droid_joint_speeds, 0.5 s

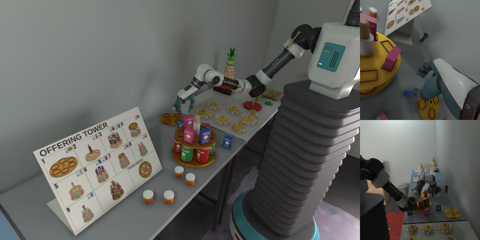R joints 22 20 89 15 -75 9, 553 -379 156, -1 1 -100, 99 -16 -1, 37, tips 15 21 124, 24 73 126, 6 73 125, -10 41 66, -21 39 60. Torso joints 446. Base. Camera 1135 525 721, -45 -74 -50, -87 49 6

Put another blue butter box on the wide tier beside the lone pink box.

[0.00, 0.25, -0.23, 0.72, 0.16, -0.85, 0.62, 0.000, 0.000, 0.000, 0.000, 0.000, 0.000, 0.000, 0.000, 0.000, 0.000, 0.000, 0.000, 0.000, 0.000, 0.000, 0.000, 0.000, 0.000, 0.000]
